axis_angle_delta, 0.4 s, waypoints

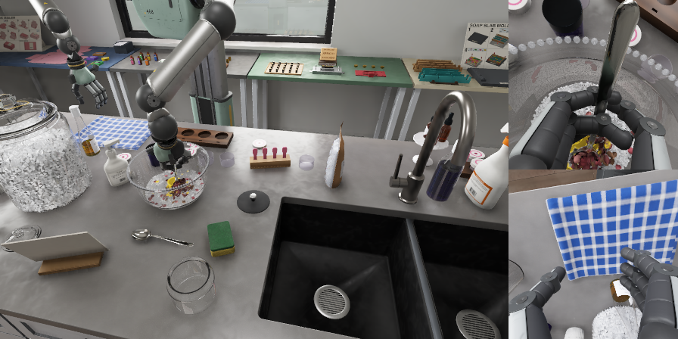R 398 -242 1057, 0 0 -100, -22 98 0, 78, tips 0 -50 145, 23 46 147, 0 46 147, -23 47 147. L 523 292 986, -33 -33 -88, -73 69 1, 0, tips 0 25 140, 23 21 119, 0 26 89, -23 18 120. Base. Camera 1113 936 1597, -69 -38 -62, -47 88 -3

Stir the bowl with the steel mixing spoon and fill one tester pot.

right position: 0.0 0.0 0.0; rotation: -0.99 -0.13 0.08 0.1; gripper: 7.8; thumb: 0.0 0.0 0.0; index: 0.0 0.0 0.0; middle: 0.0 0.0 0.0; ring: 0.0 0.0 0.0
left position: 0.0 0.0 0.0; rotation: 0.62 -0.11 0.78 0.1; thumb: 0.0 0.0 0.0; index: 0.0 0.6 -0.9; middle: 0.0 -0.7 1.5; ring: 0.0 0.7 -1.0
base: 0.0 0.0 0.0
